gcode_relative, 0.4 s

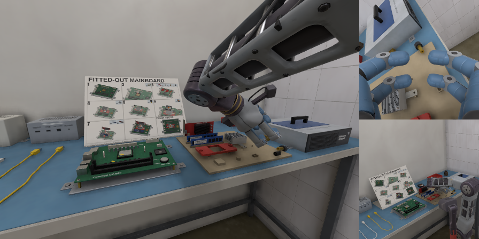R 598 -209 94, 5 -86 -51, -80 27 -53, 23, tips 18 -19 130, 18 19 131, -18 19 131, -18 -19 130. Base. Head -19 12. Camera 305 160 214, 92 -32 -22, -32 -95 0

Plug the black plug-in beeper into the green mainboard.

G91 G1 X-2.9 Y-38.0 Z-5.6 A-6.1 B27.0 C6.7 S22.6
